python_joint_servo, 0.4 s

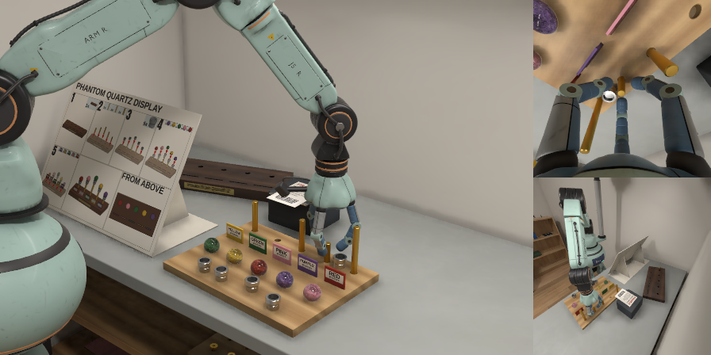R joints 37 48 88 7 37 -53, 423 -347 53, 0 -1 -100, 98 17 0, 31, tips 0 -24 146, 20 12 147, -21 11 146. Torso joints 282. Base. Camera -584 -999 683, 72 58 -38, 63 -78 1
arm.servo_j([0.653, 0.844, 1.544, 0.120, 0.653, -0.919])
arm.gripper.move(0.031)
arm.move_thumb(0.000, -0.024, 0.146)
arm.move_index(0.020, 0.012, 0.147)
arm.move_middle(-0.021, 0.011, 0.146)
torso.move(0.282)
base.move(0.000, 0.000, 0.000)

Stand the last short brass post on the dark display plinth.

arm.gripper.move(0.000)
arm.move_thumb(0.000, -0.010, 0.145)
arm.move_index(0.006, 0.004, 0.144)
arm.move_middle(-0.007, 0.004, 0.144)
